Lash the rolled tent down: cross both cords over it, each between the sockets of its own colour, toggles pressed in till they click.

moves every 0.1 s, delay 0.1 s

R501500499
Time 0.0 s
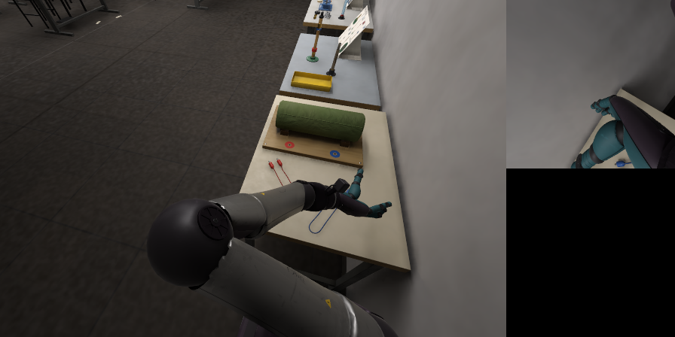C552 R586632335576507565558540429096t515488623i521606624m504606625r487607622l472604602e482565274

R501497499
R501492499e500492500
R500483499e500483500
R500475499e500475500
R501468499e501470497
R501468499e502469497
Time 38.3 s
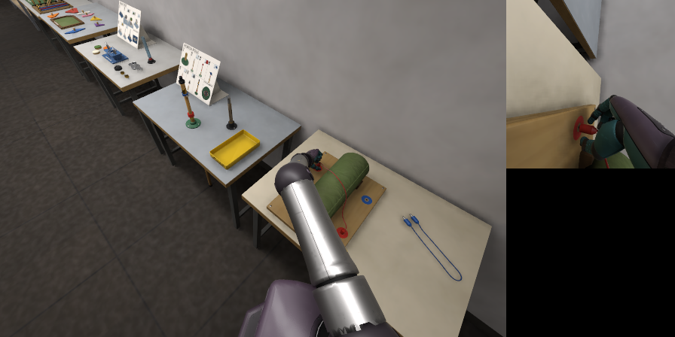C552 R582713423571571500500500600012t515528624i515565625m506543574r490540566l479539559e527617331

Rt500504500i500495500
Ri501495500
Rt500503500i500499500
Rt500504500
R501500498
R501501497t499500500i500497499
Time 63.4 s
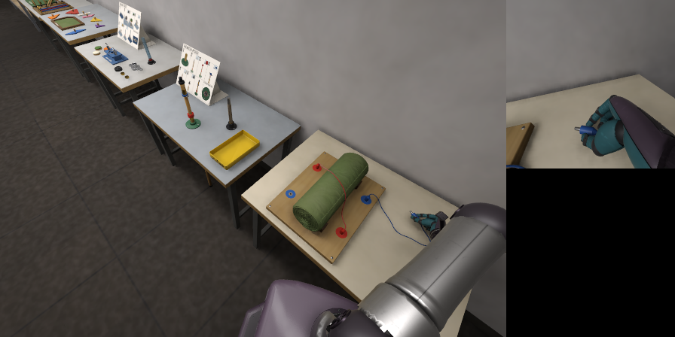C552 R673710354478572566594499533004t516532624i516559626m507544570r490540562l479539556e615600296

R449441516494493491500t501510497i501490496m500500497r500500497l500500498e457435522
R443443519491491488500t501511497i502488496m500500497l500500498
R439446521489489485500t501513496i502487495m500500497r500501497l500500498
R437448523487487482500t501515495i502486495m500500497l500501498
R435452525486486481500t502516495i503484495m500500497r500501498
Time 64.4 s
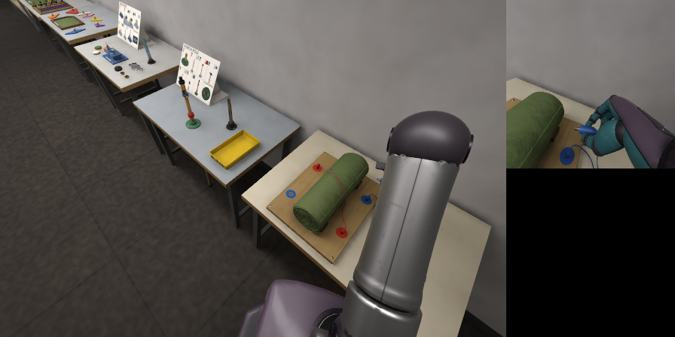C552 R623670374502594533570476567005t516532624i517559626m507545563r490542556l478541551e559558309

R431478541486486480500t502515495i502486494r499501499
R431484544486486481500t502514496i502487496
R431490545486486480500t501509498i501492498
R431495545486486480500t501507498i500493498
R429499543486486480500m500499501r500500501
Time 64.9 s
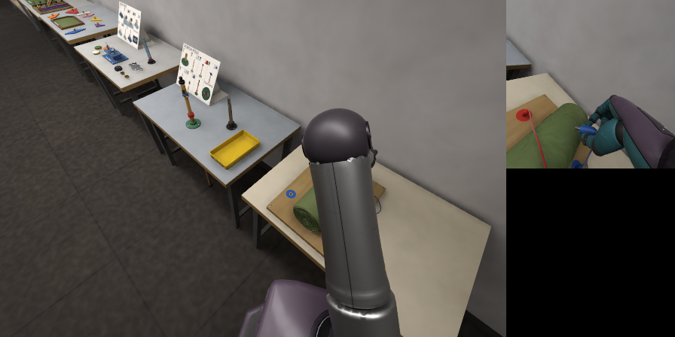C552 R595663392525596515547475585005t516533624i516560626m507545563r489542556l478541551e525563311

R428502540486486480500
R426507533487486480500l501500501
R425513525487486480500e449536495
R427524510487486480500
R433535493487487480500
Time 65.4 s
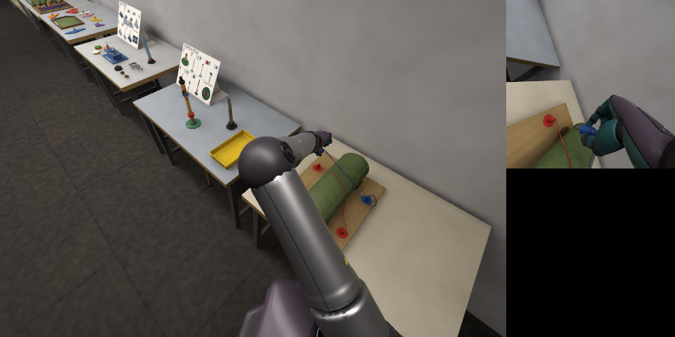C552 R564667405550586504521484596005t516532624i516559626m507544563r490542557l479541552e502577309

R444546475487487482500
R456552463489488484500
R469556457491491487500
R479556458493493490500
R487552465495495493500
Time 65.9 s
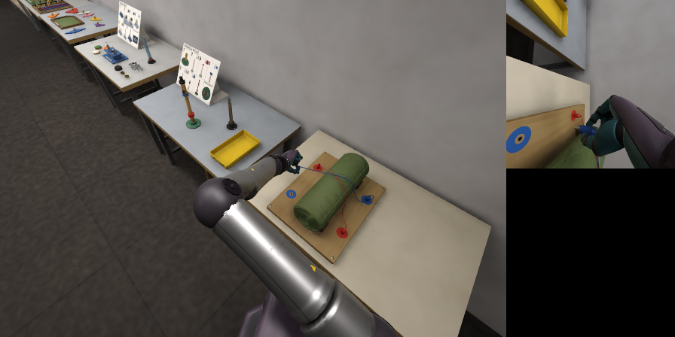C552 R546689391569573500503497600005t516532624i516559626m507544563r490542557l479541552e480598300

R493546475497497496500
R497536484498499498500
R498525491
R499515495
hold
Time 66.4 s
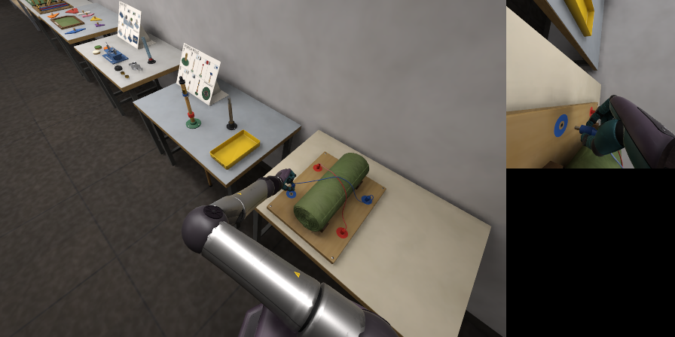C552 R544704385571570500500500600005t516532624i516559626m507544563r490542557l479541552e475612296

hold
hold
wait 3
R502499498
hold
hold
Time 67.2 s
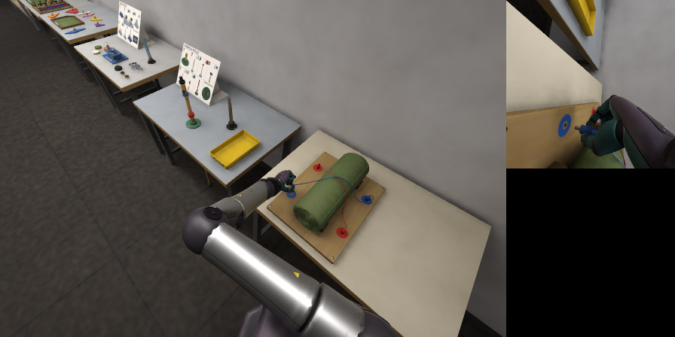C552 R544705384571570500500500600005t516532624i516559626m507544563r490542557l479541552e475612296

hold
R501504499501500500500
R501508498
R500512498
R500512499
R500511499
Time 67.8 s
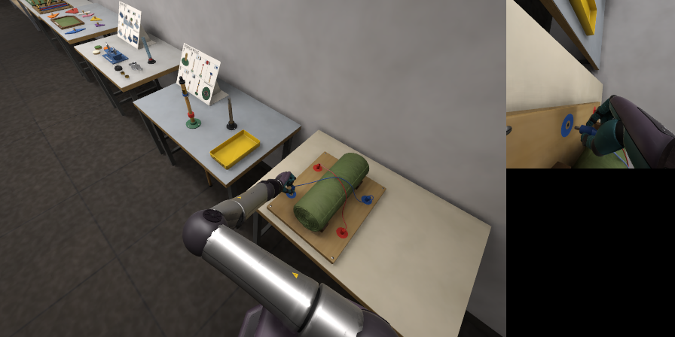C552 R544708384571570500500499600005t516532624i516559626m507544563r490542557l479541552e474616295

R500510499
R500508499501500501500
R500506499
R501505499
hold
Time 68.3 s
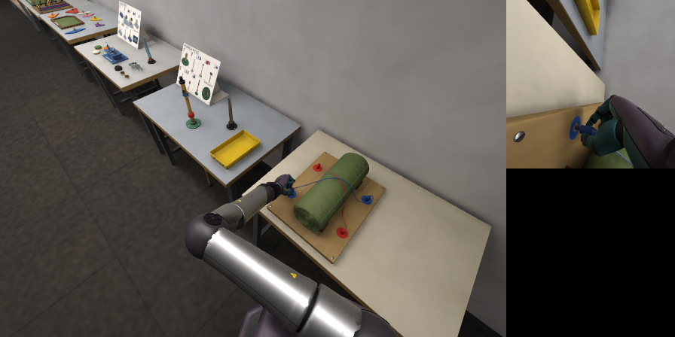C552 R544712384571571501500499600005t517532624i516560626m507544563r490542557l479541552e474620295

hold
R500501499t500509498i501490497
Rt501510497i502489496l500500499
Rt501512497i502487496r500501499
Rt502513496i503486495
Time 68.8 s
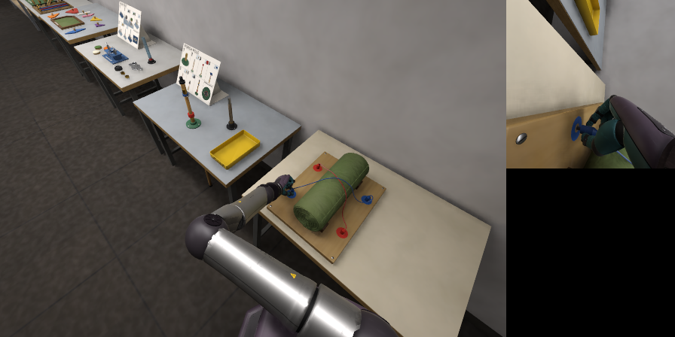C552 R544712384571571501500498600004t516533624i516559626m507544563r490542557l478541552e474620295

Rt502515495i503485494m500501499
R501501498t503524491i504476489m499500500
R501502498t504532485i506467483
R501504497t504533484i505467482
R501506496t505532485
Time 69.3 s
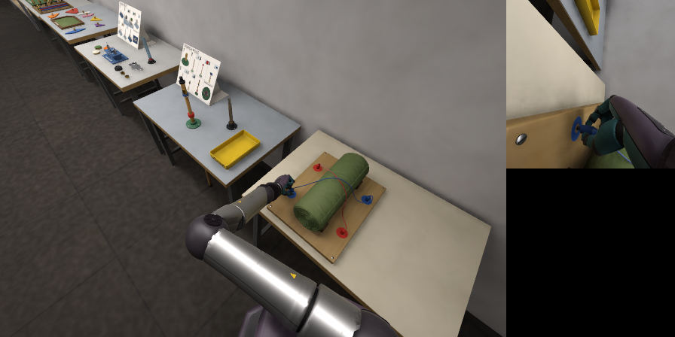C552 R544712384571571501500498600003t515534624i517559625m506544563r490543556l478541551e474621295

R502507495m500501499
R502508495
R502509495
R502511495
R502512496
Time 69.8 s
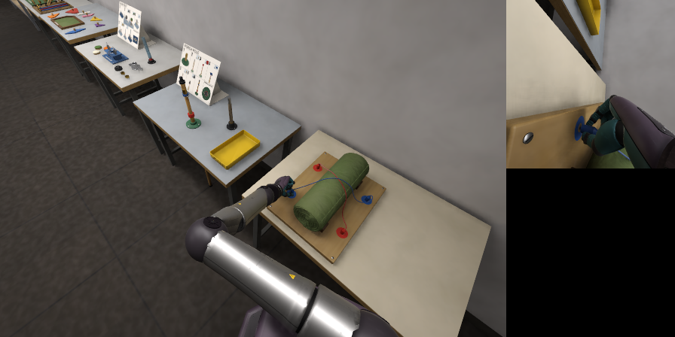C552 R544714384571570501500498600003t515535624i516560625m506545562r490543556l478541551e474623295

R502512496499500500500
Rt504531485i507465482
hold
R502504496
R502501498
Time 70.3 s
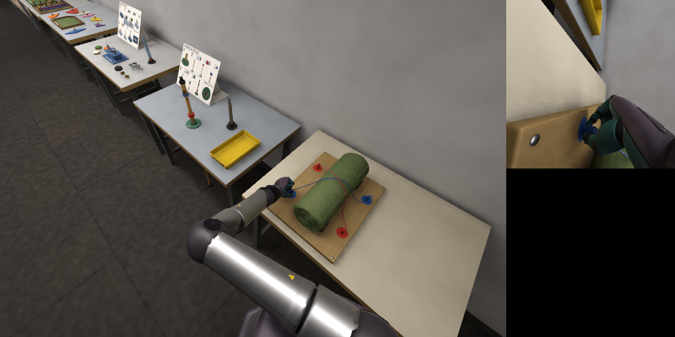C552 R544716384571570502500498600002t514536623i515560626m506545562r490543556l478541551e474624295

R501498499
R501496500
R501496500
Rt503529487i506468484r500500499
Rt502524490i505473488
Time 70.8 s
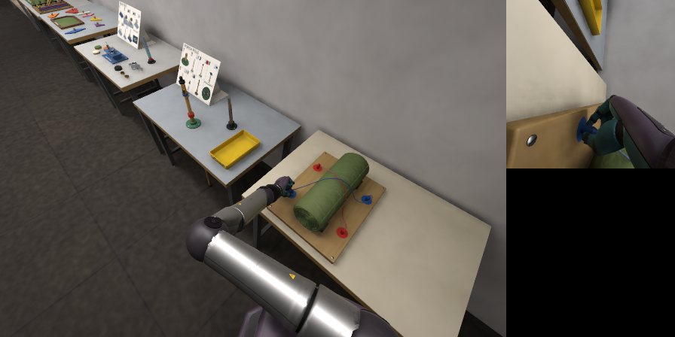C552 R544715384571570501500499600003t516535624i516559626m506545562r490543556l478541551e474623295

Rt502527488i505470486
Rt503531485i506468483
Rt503532484i507466482
R500497499t501525490i504474488
Rt500509497i501491497
R500498499t500499500i500501500
Rt500497500i500503500
Rt500496500i500505500
R499498499t499486500i499514499m500499505r500498504l500500503
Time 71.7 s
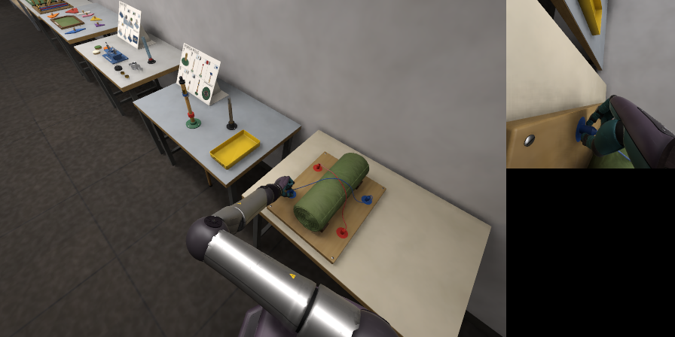C552 R544714384571570501500499600008t516531624i516562626m506545562r490543556l478541551e475622295

R498496499t499488500i499512499m500499504r500499504l500499503
R494492499t499492500i499507500m500498507r500498507l501498506
R489485498t500499500m500499507l500499503
R479470498m500500506r500500503l500500503
R471453498m500500504r500500502l500500502
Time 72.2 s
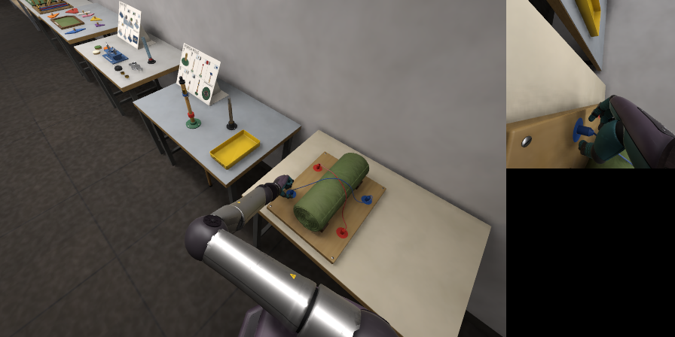C552 R541711384571570501500499600024t515520624i515574626m506543571r490540563l478540556e473617294

R469442498m500500502r500500502
R473440498
R480446498r500500501l501500501
R487455499r500500501
R491467499
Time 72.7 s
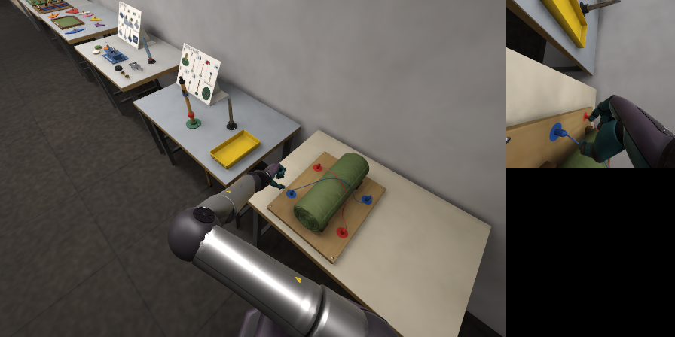C552 R530688384571570501500498600023t515520624i515574626m506543574r490541565l479539559e473595288

R495478499
R498488499
hold
hold
hold
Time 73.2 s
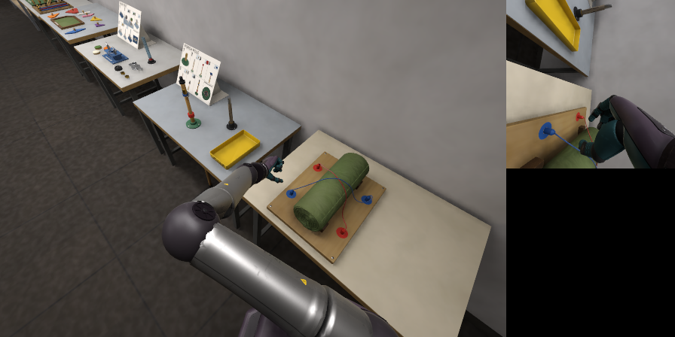C552 R528681384571570501500499600023t515520624i515574626m506543574r490541566l479540559e474590287

hold
hold
hold
hold
hold
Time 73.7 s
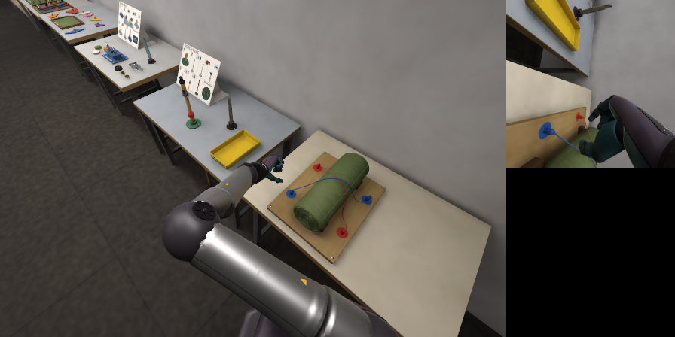C552 R528681384571570501500499600023t515520624i515574626m506543574r490541566l479540559e474590287

hold
hold
hold
hold
hold
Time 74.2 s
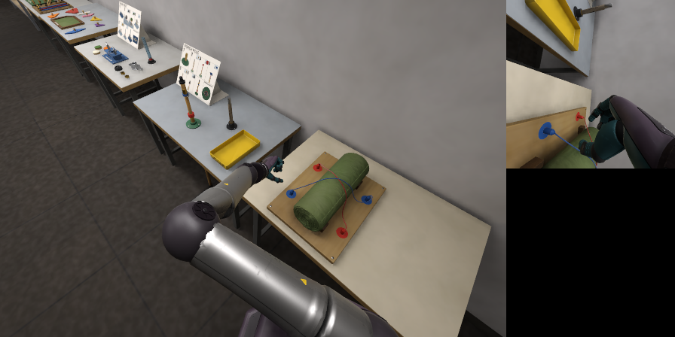C552 R528681384571570501500499600023t515520624i515574626m506543574r490541566l479540559e474590287

done
